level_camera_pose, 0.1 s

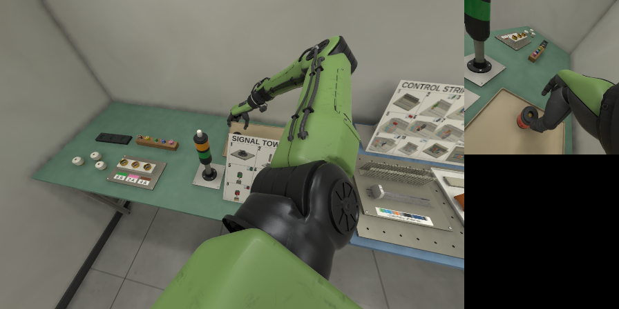R 26 547 574, -5 100 -7, -98 -3 19, 42, tips 15 8 124, 15 85 125, 6 44 74, -10 40 66. Base. Head -52 54. Camera 668, 0 81 59, 100 0 0
R507637394495600493402497519042t500500500i500500500m500500500r500500500 B500500500 E500500

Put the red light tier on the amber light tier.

R506643394495600492402496519042r500501499 E501500
